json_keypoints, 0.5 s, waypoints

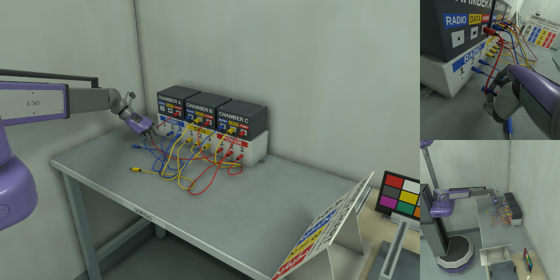R 714 338 791, 38 6 -92, 19 -98 1, 0, tips 17 37 104, 19 59 104, 7 33 70, -8 29 64, -17 31 57. Base. Camera 7 -732 1423, 62 64 -46, 71 -70 -2
{"arm": {"points": [668.8, 330.8, 902.0, 712.6, 347.8, 791.1, 716.3, 328.2, 791.3], "thumb": [16.8, 36.6, 103.7], "index": [19.5, 58.6, 104.0], "middle": [7.2, 32.7, 70.1], "ring": [-7.9, 28.8, 64.3], "little": [-17.0, 31.0, 56.6]}, "base": [0.0, 0.0, 0.000]}

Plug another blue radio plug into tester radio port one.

{"arm": {"points": [694.8, 330.0, 893.4, 735.4, 351.7, 782.1, 740.6, 332.4, 782.0], "thumb": [17.9, 39.6, 102.6], "index": [19.5, 54.6, 102.0], "middle": [7.1, 32.5, 70.7], "ring": [-8.8, 29.0, 63.4], "little": [-16.8, 31.1, 57.5]}, "base": [-0.3, 0.6, 0.000]}
